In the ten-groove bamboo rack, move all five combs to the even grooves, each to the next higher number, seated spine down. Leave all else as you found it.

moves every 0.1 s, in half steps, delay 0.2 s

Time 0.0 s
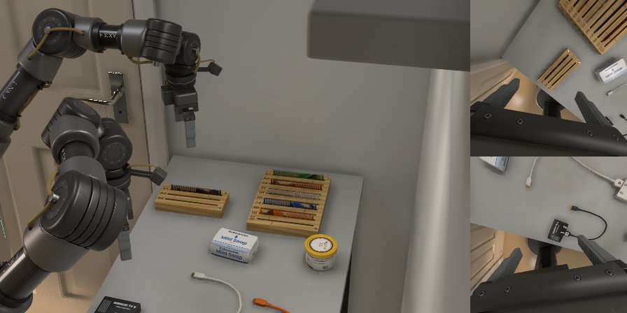C533 R440741547500600500525500403110e439676484 L469739638500600500525500403110e406677644

hold
R500496500 L500494500
R500484500e500484500 L500482500e500484500
R500466500e500466500 L500466500e499466502
R498450499e498452499 L498452499e500454500
R498446499e496450500 L497446501e499452491
R500446500e496452500 L500446500e499452491
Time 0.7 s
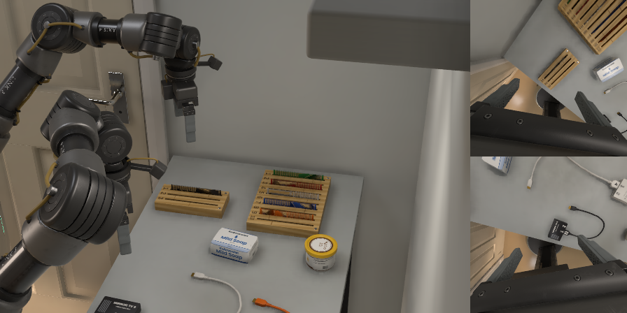C533 R440737547500600500525500403110e439673484 L469734638500600500525500403110e405674644

R500454500e499456502 L501454498e501456496
R500456500e500456500 L502458501e500456500
R500456500e500456500 L500456500e500456500
R500456500e500456500 L500456500e500456500
R500460500e502458501 L500460500e500458504
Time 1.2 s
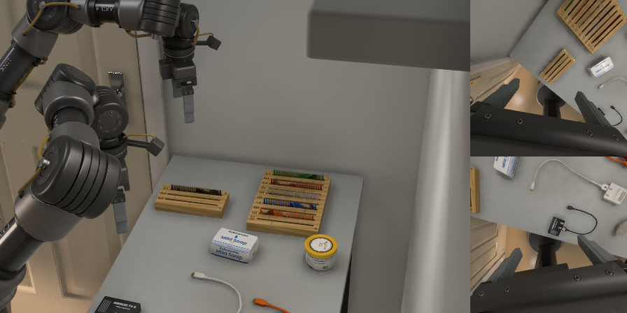C533 R440723547500600500525500403110e438658484 L469720638500600500525500403110e405659642

R500470500e507462498 L500470500e501460513
R500486500e507478498 L500484500e501476513
Re504492500 Le500492506
R500500500
hold
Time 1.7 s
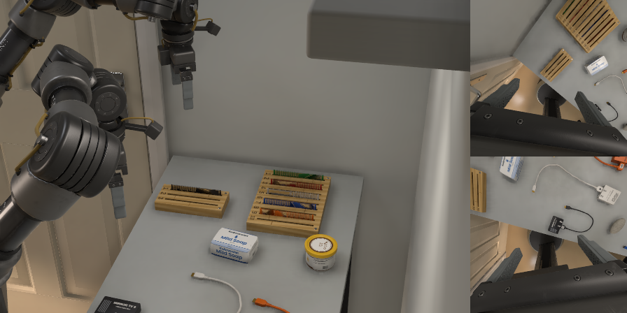C533 R440717547500600500525500403110e439651484 L469714638500600500525500403110e406652644

hold
hold
B503500498
B515500490
B531499479
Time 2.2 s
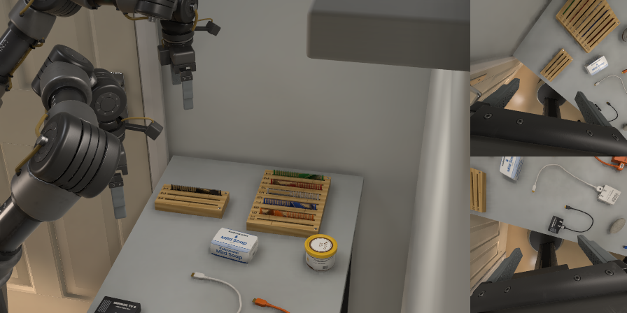C533 R440717547500600500525500403110e440651484 L469714638500600500525500403110e406652644

B545499468
B553498464
L509504497 B553498464
B547499468
L492496498 B533499478
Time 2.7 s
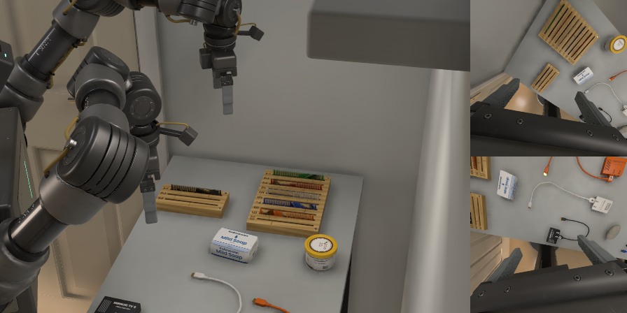C533 R458717542500600500516500401110e450651480 L496714630500600500516500401110e429652643

B516500488
L489496504
L489494504
hold
hold
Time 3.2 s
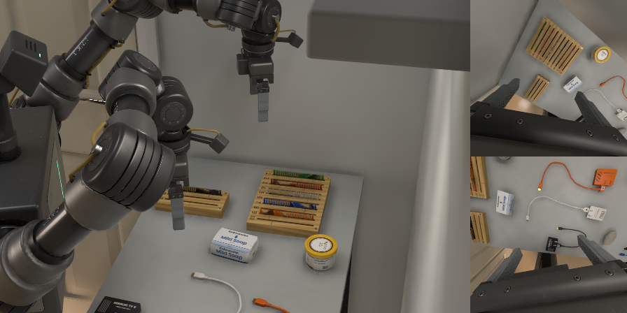C533 R468717538500600500510500401110e458651476 L510714624500600500510500401110e449652639

hold
hold
hold
hold
hold
